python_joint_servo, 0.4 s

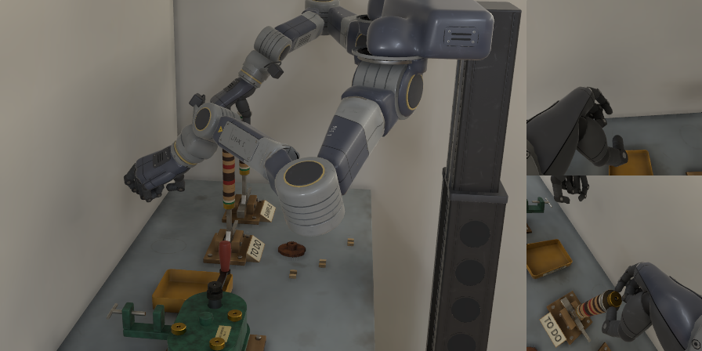R joints 55 96 -93 123 65 -59 51, 425 -120 290, -1 -1 -100, 90 44 -1, 16, tips 17 25 106, 17 68 108, 6 44 74, -10 40 64, -21 39 58. L joints 62 68 -92 111 42 -56 82, 523 152 253, 14 -48 -86, -96 -29 0, 24, tips 16 -19 106, 17 -74 108, 7 -43 74, -10 -40 66, -21 -39 59. Torso joints 659. Base. Camera 130 1460 782, 13 -93 -34, -99 -14 1
right.servo_j([0.954, 1.674, -1.628, 2.147, 1.143, -1.025, 0.893])
right.gripper.move(0.016)
right.move_thumb(0.017, 0.025, 0.106)
right.move_index(0.017, 0.068, 0.108)
right.move_middle(0.006, 0.044, 0.074)
right.move_ring(-0.010, 0.040, 0.064)
right.move_little(-0.021, 0.039, 0.058)
left.servo_j([1.089, 1.188, -1.611, 1.932, 0.739, -0.981, 1.424])
left.gripper.move(0.024)
left.move_thumb(0.016, -0.019, 0.106)
left.move_index(0.017, -0.074, 0.108)
left.move_middle(0.007, -0.043, 0.074)
left.move_ring(-0.010, -0.040, 0.066)
left.move_little(-0.021, -0.039, 0.059)
torso.move(0.659)
base.move(0.000, 0.000, 0.000)

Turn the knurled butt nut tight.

right.servo_j([1.006, 1.667, -1.629, 2.104, 1.285, -0.907, 0.589])
right.move_middle(0.006, 0.043, 0.074)
right.move_ring(-0.010, 0.040, 0.066)
right.move_little(-0.021, 0.039, 0.059)
left.servo_j([1.088, 1.186, -1.612, 1.932, 0.736, -0.980, 1.424])
left.move_thumb(0.017, -0.020, 0.106)
left.move_index(0.017, -0.075, 0.108)
left.move_ring(-0.010, -0.041, 0.065)
left.move_little(-0.021, -0.039, 0.060)
